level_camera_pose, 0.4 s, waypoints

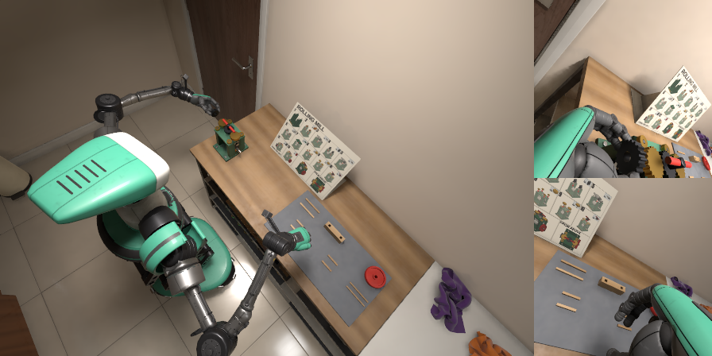R 171 934 227, 0 100 0, 91 0 42, 35, tips 15 22 124, 24 71 126, 7 72 125, -10 40 66, -21 39 60. L -201 1017 908, 58 15 -80, -72 -35 -60, 34, tips 15 -21 124, 24 -71 126, 6 -69 125, -10 -43 56, -22 -42 51. Base. Camera 1187, 7 88 46, 100 -7 0
R543733307500600500591500542035t500500500i500500500m500500500r500500500l500500500 L450754477558515420428465440034t500500500i500500500m500500500r500500500l500500500 B500500500

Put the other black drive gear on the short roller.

L452770473559515420428465440020t503475493i498513497m500512495l501501501
